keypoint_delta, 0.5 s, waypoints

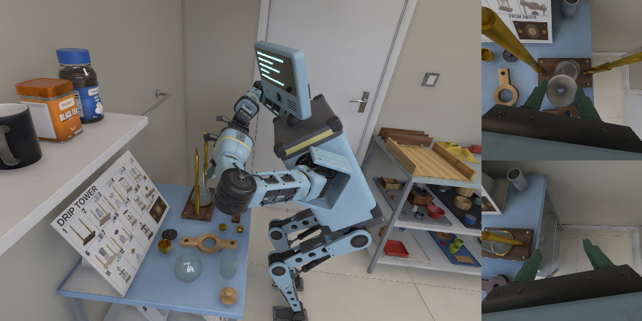R -77 599 1193, -56 82 -11, -18 1 98, 79. L -73 557 905, -41 90 14, 32 0 95, 54. Base. Camera 754, 4 48 88, 100 -7 0

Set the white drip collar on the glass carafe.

R500501499500500505501499496 L456544537495500488505500516 B500500500
